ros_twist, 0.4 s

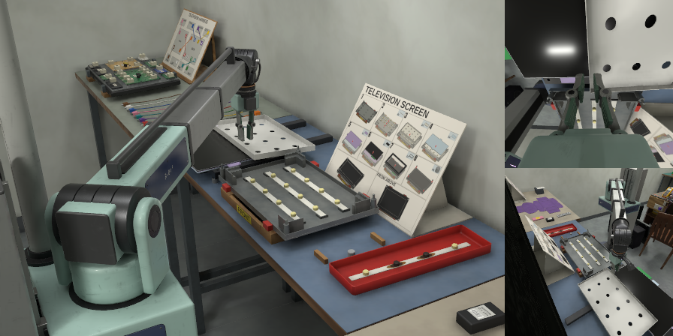R 626 714 917, -6 -1 -100, 100 -1 -6, 16. Base. Camera -118 -1017 1632, 37 84 -40, 90 -43 -6

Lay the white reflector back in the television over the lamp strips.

twist: {linear: {x: -0.003, y: 0.194, z: -0.018}, angular: {x: 0.01, y: 0.03, z: 0.00}}
gripper: {position: 0.016}
cmd_vel: {linear: {x: 0.000, y: 0.000}, angular: {z: 0.000}}
